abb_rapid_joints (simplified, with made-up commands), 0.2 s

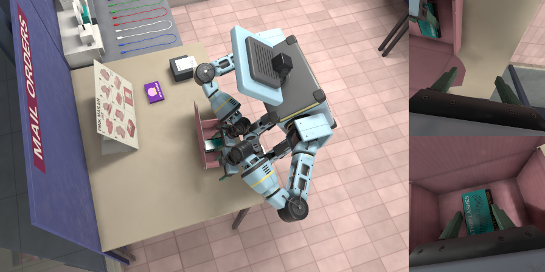R joints 118 -4 -110 113 52 -94 129, 405 56 39, 57 -7 -82, -12 -99 0, 67. L joints 118 63 -73 132 -99 92 -120, 455 253 210, 37 -5 -93, 13 99 0, 86. Torso joints 377. Base. Camera 712 719 1682, -14 -40 -91, -96 29 3
T_ROB_R: MoveAbsJ [117.7,-4.2,-110.3,112.6,52.3,-93.7,129.0], v10, fine, tool0;
T_ROB_R: g_MoveTo 66.8;
T_ROB_L: MoveAbsJ [117.8,62.6,-72.7,131.5,-99.0,91.7,-119.6], v10, fine, tool0;
T_ROB_L: g_MoveTo 86.5;
Set_torso [377.0];
Set_base [0.0,0.0,0.0];

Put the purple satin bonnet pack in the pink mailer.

T_ROB_R: MoveAbsJ [120.2,-3.6,-105.8,115.5,56.0,-97.1,128.5], v100, fine, tool0;
Set_base [0.1,0.1,0.0];
